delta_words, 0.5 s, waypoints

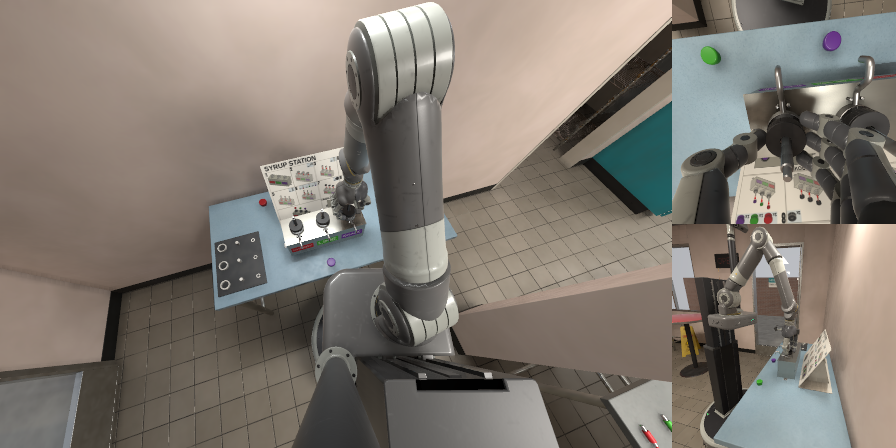R 54 777 460, 0 100 0, -99 0 -14, 49, tips 0 -35 175, 30 29 177, 0 38 179, -30 29 177. Base. Head 0 63. Camera 944, 0 89 45, 100 0 0

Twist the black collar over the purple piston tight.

R left 1 near 1 cw 64 close 14t500500500i500504501m500494499r500503501 B500500500
